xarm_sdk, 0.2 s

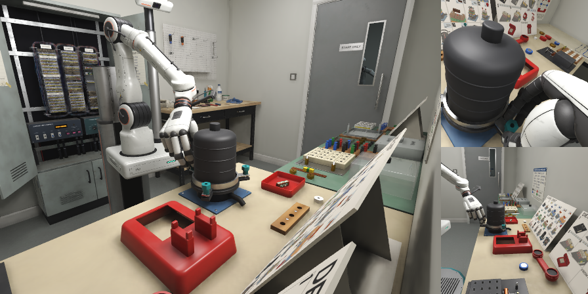R 489 36 88, 21 14 -97, 56 -83 0, 18, tips 22 47 176, 34 85 178, 9 86 178, -14 57 93, -30 56 84. Base. Camera 1123 -361 361, -74 61 -29, 63 77 1
arm.set_servo_cartesian([488.9, 36.0, 87.8, -179.8, -14.5, 33.9])
arm.set_gripper_position(111)
arm.move_thumb(21.7, 46.8, 176.2)
arm.move_index(33.6, 85.5, 177.6)
arm.move_middle(9.2, 86.2, 177.7)
arm.move_ring(-14.0, 57.2, 93.1)
arm.move_little(-30.4, 55.7, 83.7)
base.move(0.0, 0.0, 0.0)

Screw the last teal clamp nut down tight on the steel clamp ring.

arm.set_servo_cartesian([488.9, 36.0, 88.1, -179.8, -14.6, 31.9])
arm.set_gripper_position(10)
arm.move_thumb(23.6, 68.0, 169.4)
arm.move_index(31.8, 77.3, 175.2)
arm.move_middle(8.4, 75.7, 173.5)
arm.move_ring(-14.0, 57.2, 89.0)
arm.move_little(-29.2, 55.7, 80.3)
